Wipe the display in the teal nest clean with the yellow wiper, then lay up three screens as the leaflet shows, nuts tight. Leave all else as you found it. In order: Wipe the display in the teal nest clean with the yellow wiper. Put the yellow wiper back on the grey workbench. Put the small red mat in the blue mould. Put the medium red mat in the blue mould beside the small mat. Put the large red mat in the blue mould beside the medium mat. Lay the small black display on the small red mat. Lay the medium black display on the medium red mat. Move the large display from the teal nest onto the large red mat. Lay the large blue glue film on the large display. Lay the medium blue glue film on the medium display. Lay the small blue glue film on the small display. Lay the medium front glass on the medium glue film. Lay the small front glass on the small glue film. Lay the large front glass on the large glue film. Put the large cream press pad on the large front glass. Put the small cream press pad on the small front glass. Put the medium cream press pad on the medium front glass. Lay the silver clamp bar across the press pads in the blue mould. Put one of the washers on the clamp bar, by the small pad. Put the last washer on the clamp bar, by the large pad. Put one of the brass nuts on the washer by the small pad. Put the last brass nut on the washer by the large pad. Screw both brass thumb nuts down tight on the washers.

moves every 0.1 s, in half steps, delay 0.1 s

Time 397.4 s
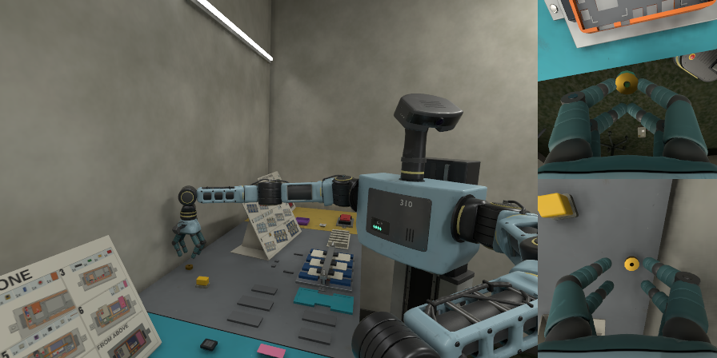C509 R425611514500600500404500529040t519472631i519528631m481528631r481472631e502554522 L532611317500600500549500587023t519519631i519480631m481493626r481506627e603544344

R510498503499514502500
R514498508499530502500 Lt500490497i500518493
R517496510500544504500
R521496512500558504500
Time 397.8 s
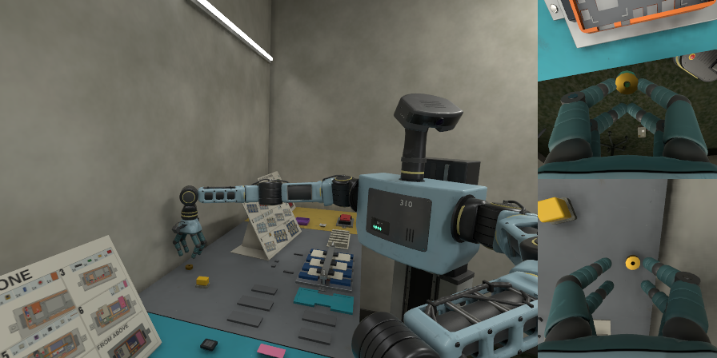C509 R426611515499600500409499542040t519472631i519528631m481528631r481472631e503555527 L532611317500600500549500587023t519519631i519480631m481493626r481506627e603544344

R522496513499566506500
R524496514499568506500
R524496514499566506500
R521496512499560506500
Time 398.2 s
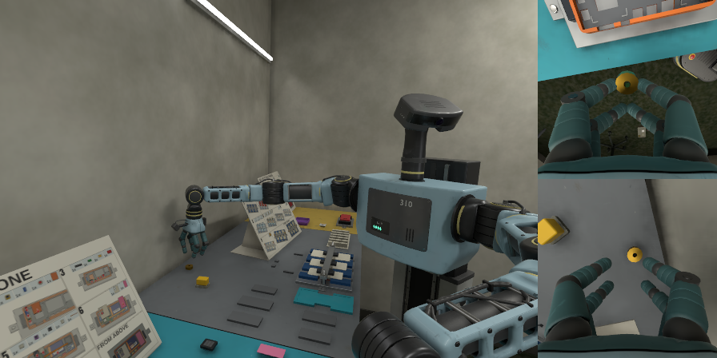C509 R429611518495600501430496572040t519472631i519528631m481528631r481472631e506556536 L532611317500600500549500587023t519519631i519480631m481493626r481506627e603544345

R520496509500552504500
R515496506498540503500
R511498504499526502500
R508498502499514502500
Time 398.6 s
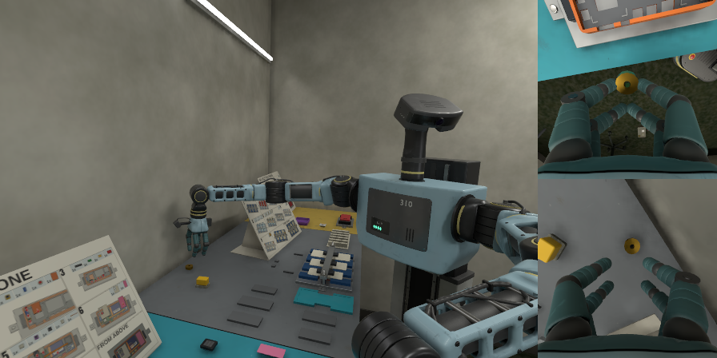C509 R431611519493600502451495587040t519472631i519528631m481528631r481472631e509556540 L532611317500600500549500587023t519519631i519480631m481493626r481506627e603544345

R503498502
R502498501500502500500
hold
R503498499
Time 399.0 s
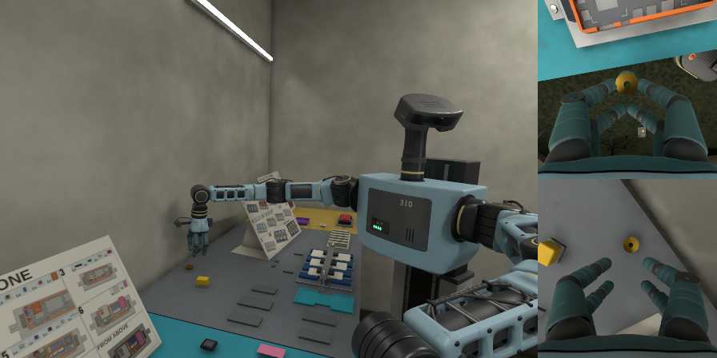C509 R431611519493600502453495588040t519472631i519528631m481528631r481472631e509556540 L532611317500600500549500587023t519519631i519480631m481493626r481506627e603544345

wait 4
R504496500
hold
hold
R504498500
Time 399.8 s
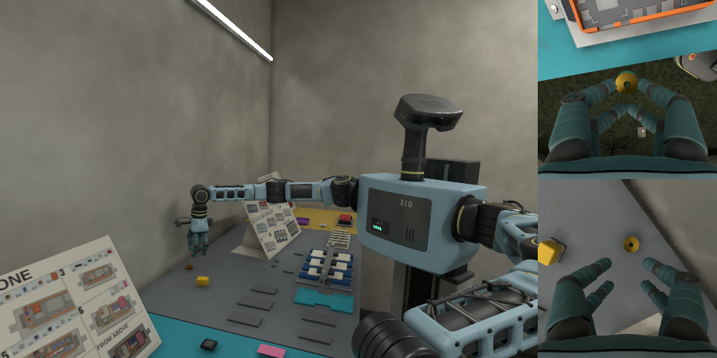C509 R432610519493600502453495588040t519472631i519528631m481528631r481472631e509556541 L532611317500600500549500587023t519519631i519480631m481493626r481506627e603544345

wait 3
R500506500
R495518501
R486538504e486504473
R483554506e485512466
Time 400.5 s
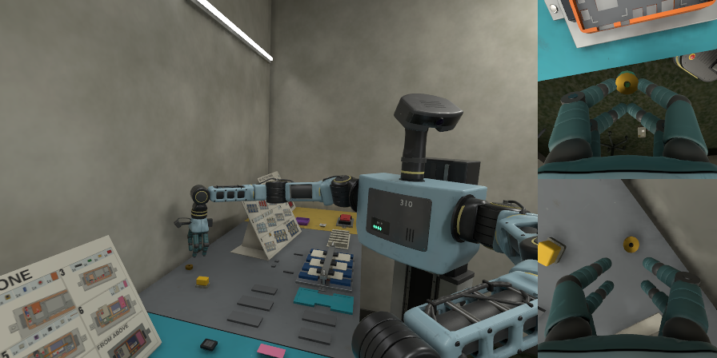C509 R431613519494600502453496588040t519472631i519528631m481528631r481472631e508557539 L532611317500600500549500587023t519519631i519480631m481493626r481506627e603544345

R485562505
R492562505
R499550502
R502534501
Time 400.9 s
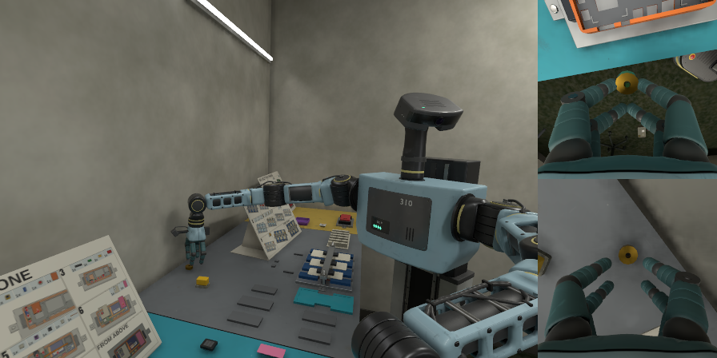C509 R428623520494600502453496588040t519472631i519528631m481528631r481472631e507559535 L532611317500600500549500587023t519519631i519480631m481493626r481506627e603544345

R503518499
hold
hold
hold
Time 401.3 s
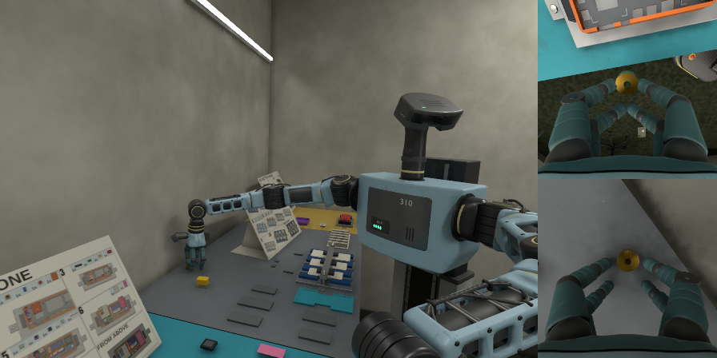C509 R428625520494600502453495588040t519472631i519528631m481528631r481472631e507560534 L532611317500600500549500587023t519519631i519480631m481493626r481506627e603544345

hold
R503498502t500511500i500488500m500488500r500511500
hold
Rt500508500i500492500m500496500r500508500
Rt500501499i500496498m500496498r500503499
